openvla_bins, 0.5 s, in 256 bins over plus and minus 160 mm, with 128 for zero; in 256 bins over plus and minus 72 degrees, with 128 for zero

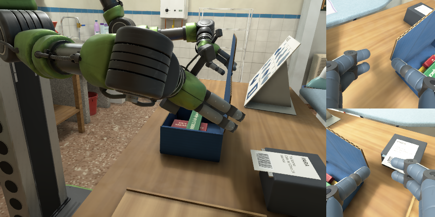R 123 12 460, 78 41 46, 33 36 -87, 32, tips 0 -25 145, 12 24 147, -12 24 146. L 221 -134 830, 47 76 -45, -82 20 -54, 32, tips 0 25 146, 12 -24 147, -12 -24 146. Base. Camera 1206, 3 -93 -37

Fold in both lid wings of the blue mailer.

130 121 146 128 122 123 49 128 132 128 128 124 128 128 125 128 124 136 110 128 136 131 48 128 124 128 128 132 128 128 131 128 128 128 128
